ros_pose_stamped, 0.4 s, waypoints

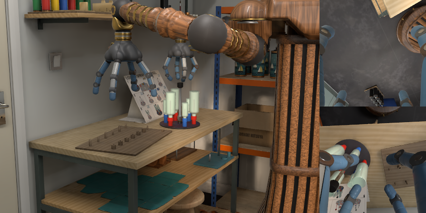R 462 -274 1106, 0 -1 -100, 89 45 0, 84, tips 0 -52 178, 52 -1 178, 0 52 178, -52 0 179. L 503 447 1136, 0 0 -100, 0 -100 0, 195, tips 0 110 179, 110 0 179, 0 -110 179, -110 0 179. Base. Camera -25 1847 1357, 27 -95 -18, -96 -27 0
right_pose: {position: {x: 0.4620, y: -0.2736, z: 1.1064}, orientation: {x: 0.522, y: 0.853, z: -0.004, w: 0.003}}
right_gripper: {position: 0.0842}
right_thumb: {thumb_x: 0.0000, thumb_y: -0.0521, thumb_z: 0.1782}
right_index: {index_x: 0.0517, index_y: -0.0005, index_z: 0.1785}
right_middle: {middle_x: 0.0003, middle_y: 0.0517, middle_z: 0.1783}
right_ring: {ring_x: -0.0520, ring_y: 0.0000, ring_z: 0.1787}
left_pose: {position: {x: 0.5027, y: 0.4465, z: 1.1356}, orientation: {x: 1.000, y: 0.000, z: -0.002, w: 0.000}}
left_gripper: {position: 0.1954}
left_thumb: {thumb_x: 0.0000, thumb_y: 0.1097, thumb_z: 0.1788}
left_index: {index_x: 0.1098, index_y: 0.0000, index_z: 0.1788}
left_middle: {middle_x: 0.0000, middle_y: -0.1097, middle_z: 0.1789}
left_ring: {ring_x: -0.1098, ring_y: 0.0000, ring_z: 0.1788}
base: {forward: 0.0000, left: 0.0000, turn_left: 0.000}

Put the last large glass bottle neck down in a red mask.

right_pose: {position: {x: 0.4280, y: -0.2458, z: 1.1183}, orientation: {x: 0.519, y: 0.855, z: -0.001, w: 0.000}}
right_gripper: {position: 0.0838}
right_index: {index_x: 0.0518, index_y: -0.0005, index_z: 0.1784}
right_middle: {middle_x: 0.0003, middle_y: 0.0518, middle_z: 0.1782}
right_ring: {ring_x: -0.0518, ring_y: 0.0000, ring_z: 0.1786}
left_pose: {position: {x: 0.5027, y: 0.4464, z: 1.1357}, orientation: {x: 1.000, y: 0.000, z: -0.001, w: 0.000}}
